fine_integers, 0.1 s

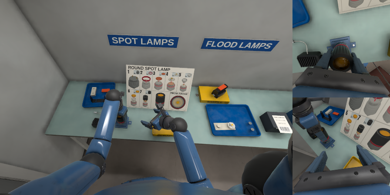R 474 -78 146, 60 48 -64, 62 -78 0, 94. L 529 96 78, 0 0 -100, -53 -85 0, 58. Base. Camera 102 -9 887, 56 -7 -82, -13 -99 0
47355,-7808,14632,-24734,-8668,-11490,9400,52903,9591,7806,30207,-8609,43,5842,0,0,0

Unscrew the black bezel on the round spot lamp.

47324,-7805,14648,-24733,-8669,-11495,9400,52838,9599,7776,30354,-8020,-94,7226,11,4,0
